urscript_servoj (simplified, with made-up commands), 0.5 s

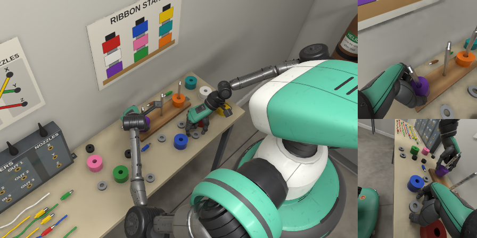R joints 68 61 -101 108 91 -30 -18, 377 -136 20, -16 9 -98, 54 84 -1, 27, tips 15 18 124, 15 76 126, 6 44 74, -10 40 66, -21 39 60. L joints 35 20 -42 86 36 -57 34, 544 8 62, -8 -36 -93, -98 20 0, 34, tips 17 -12 125, 15 -78 126, 6 -45 64, -10 -42 58, -22 -41 52. Torso joints 362. Base. Camera -38 484 1081, 39 -46 -80, -71 -70 7
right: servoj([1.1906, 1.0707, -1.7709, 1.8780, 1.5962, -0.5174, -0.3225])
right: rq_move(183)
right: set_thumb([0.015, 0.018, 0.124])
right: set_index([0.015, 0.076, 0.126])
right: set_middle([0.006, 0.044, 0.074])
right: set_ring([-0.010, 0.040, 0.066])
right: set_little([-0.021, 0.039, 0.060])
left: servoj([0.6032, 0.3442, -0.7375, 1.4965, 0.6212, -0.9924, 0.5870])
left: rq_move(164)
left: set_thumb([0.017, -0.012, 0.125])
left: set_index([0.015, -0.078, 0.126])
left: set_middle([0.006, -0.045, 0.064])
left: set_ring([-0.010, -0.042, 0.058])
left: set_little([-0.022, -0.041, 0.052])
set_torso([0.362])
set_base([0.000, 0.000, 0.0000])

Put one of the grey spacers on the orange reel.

right: servoj([1.1712, 1.0550, -1.7716, 1.8525, 1.5980, -0.5011, -0.3377])
right: rq_move(180)
right: set_thumb([0.014, 0.017, 0.124])
right: set_index([0.014, 0.077, 0.126])
right: set_little([-0.022, 0.039, 0.060])
left: servoj([0.5926, 0.3358, -0.7423, 1.4664, 0.6129, -0.9591, 0.5770])
left: rq_move(204)
left: set_thumb([0.016, -0.020, 0.124])
left: set_index([0.016, -0.071, 0.125])
left: set_middle([0.006, -0.045, 0.065])
left: set_little([-0.021, -0.042, 0.052])
